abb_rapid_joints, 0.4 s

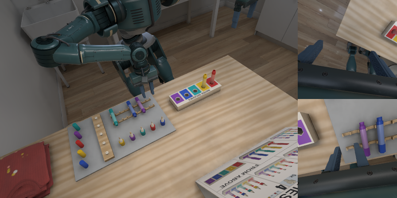R joints 104 59 -117 129 -102 73 -94, 372 -233 81, 13 -4 -99, -26 -96 0, 32. L joints 104 55 -88 98 -80 102 -135, 463 278 244, 0 0 -100, 0 -100 0, 110. Torso joints 364. Base. Camera 829 -492 640, -57 32 -75, 62 77 -14
T_ROB_R: MoveAbsJ [104.0,59.0,-117.1,128.8,-101.9,73.4,-93.9], vmax, fine, tool0;
T_ROB_R: g_MoveTo 31.5;
T_ROB_L: MoveAbsJ [103.5,54.5,-87.6,98.0,-80.2,102.0,-135.4], vmax, fine, tool0;
T_ROB_L: g_MoveTo 110.0;
Set_torso [364.0];
Set_base [0.0,0.0,0.0];

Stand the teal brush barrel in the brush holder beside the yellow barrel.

T_ROB_R: MoveAbsJ [105.9,71.3,-120.3,113.5,-81.3,81.7,-127.2], vmax, fine, tool0;
T_ROB_L: MoveAbsJ [103.8,54.4,-87.5,97.7,-80.0,102.4,-135.4], vmax, fine, tool0;
Set_torso [361.2];
Set_base [-0.2,0.1,0.0];
